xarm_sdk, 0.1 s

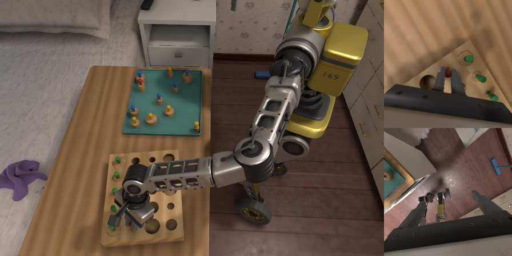R 379 -270 250, 0 0 -100, 0 -100 0, 110. L 300 721 80, 7 30 -95, 97 -25 0, 14. Base. Camera 13 878 923, 28 -53 -80, -89 -46 -1
right.set_servo_cartesian([379.4, -269.8, 249.6, 180.0, 0.0, -0.1])
right.set_gripper_position(850)
left.set_servo_cartesian([299.8, 721.2, 79.6, -179.7, -18.1, 75.3])
left.set_gripper_position(111)
base.move(0.0, 0.0, 0.0)

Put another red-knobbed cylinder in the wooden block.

left.set_servo_cartesian([299.9, 721.2, 74.7, -179.8, -18.2, 75.3])
left.set_gripper_position(2)
base.move(0.0, 0.1, 0.0)
